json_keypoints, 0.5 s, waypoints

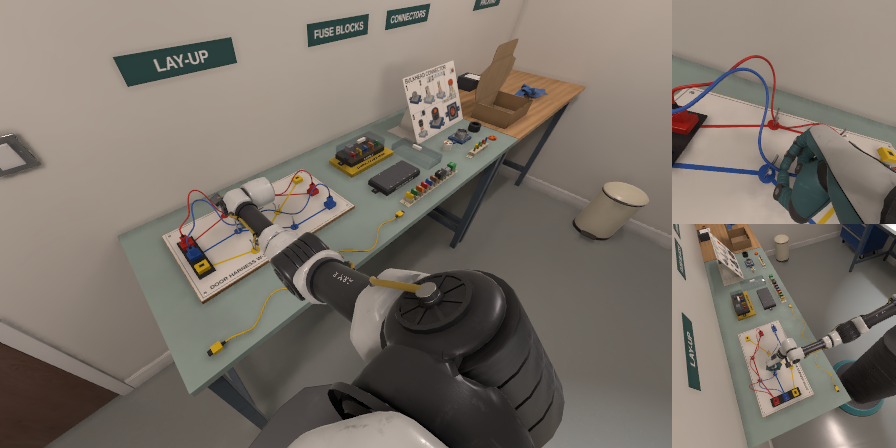R 674 -372 35, 11 24 -96, 90 -44 0, 0, tips 18 38 107, 19 52 108, 7 44 66, -10 42 59, -21 41 53. Base. Head -52 45. Camera 44 -68 680, 43 -55 -72, -79 -62 0
{"arm": {"points": [660.3, -400.5, 151.0, 664.9, -367.7, 35.2, 682.9, -376.4, 35.1], "thumb": [17.5, 37.8, 106.7], "index": [19.0, 51.6, 108.5], "middle": [6.7, 43.7, 65.9], "ring": [-10.1, 41.7, 58.6], "little": [-21.4, 40.6, 53.1]}, "base": [0.0, 0.0, 0.000], "head": [-0.908, 0.793]}

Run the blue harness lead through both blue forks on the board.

{"arm": {"points": [660.2, -403.4, 126.7, 664.8, -370.7, 10.8, 682.8, -379.5, 10.8], "thumb": [18.1, 42.4, 104.8], "index": [20.0, 47.4, 105.4], "middle": [6.7, 43.9, 65.5], "ring": [-10.2, 41.7, 58.5], "little": [-20.9, 40.6, 53.3]}, "head": [-0.905, 0.793]}
